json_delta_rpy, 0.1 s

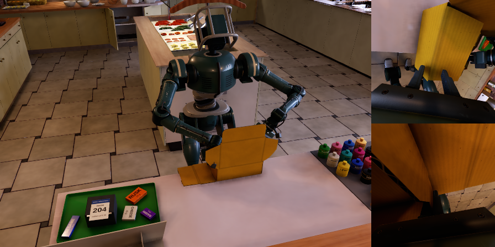R 392 -126 785, -45 1 -89, -2 -100 1, 2. L 392 117 854, 0 -62 -79, 0 -79 62, 42. Base. Camera 1646 -544 1790, -84 20 -50, 24 97 -2

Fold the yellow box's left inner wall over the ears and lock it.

{"right": {"grip": 0.00}, "left": {"position": {"x": -0.1, "y": -0.6, "z": -1.0}, "rotation": {"roll": 2.6, "pitch": -0.2, "yaw": 0.0}, "grip": 0.35}}
